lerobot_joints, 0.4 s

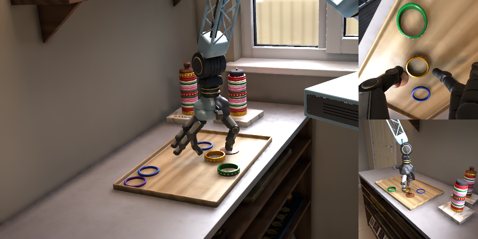R joints -64 42 -30 125 50 26 -69, 469 322 49, 0 0 -100, 46 89 0, 74, tips 0 -50 176, 30 125 157, 0 47 178, -30 124 157. Torso joints 523. Camera -699 1263 671, 78 -54 -33, -59 -80 -8
{"j1.pos": -63.7, "j2.pos": 42.2, "j3.pos": -30.2, "j4.pos": 124.6, "j5.pos": 50.4, "j6.pos": 26.1, "j7.pos": -69.3, "grip.pos": 48, "thumb_x.pos": 0.0, "thumb_y.pos": -49.8, "thumb_z.pos": 175.6, "index_x.pos": 30.3, "index_y.pos": 124.9, "index_z.pos": 156.8, "middle_x.pos": 0.0, "middle_y.pos": 47.2, "middle_z.pos": 178.2, "ring_x.pos": -30.3, "ring_y.pos": 124.4, "ring_z.pos": 156.7, "t1.pos": 523.2}

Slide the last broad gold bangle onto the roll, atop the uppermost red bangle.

{"j1.pos": -61.5, "j2.pos": 44.3, "j3.pos": -27.4, "j4.pos": 124.2, "j5.pos": 52.8, "j6.pos": 23.8, "j7.pos": -71.5, "grip.pos": 48, "thumb_x.pos": 0.0, "thumb_y.pos": -49.9, "thumb_z.pos": 175.7, "index_x.pos": 30.3, "index_y.pos": 124.8, "index_z.pos": 156.9, "middle_x.pos": 0.0, "middle_y.pos": 46.7, "middle_z.pos": 178.0, "ring_x.pos": -30.3, "ring_y.pos": 124.4, "ring_z.pos": 156.6, "t1.pos": 523.4}
